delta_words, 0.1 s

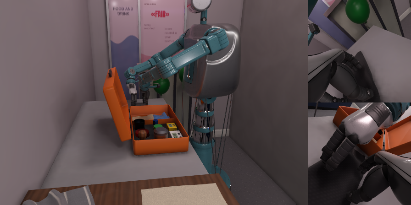R -141 504 1501, 0 100 0, 14 0 -99, 62, tips 15 8 125, 21 85 125, 4 85 125. L -56 498 1490, 1 100 0, 15 0 -99, 61, tips 15 -9 125, 21 -85 125, 4 -85 125. Base. Camera 1340, 0 31 95, 100 0 0

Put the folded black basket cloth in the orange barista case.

R right 4 down 9 near 8 open 1i500500500m500500500 L left 4 down 13 away 8 cw 1 open 1t500499500i500500500m500500500
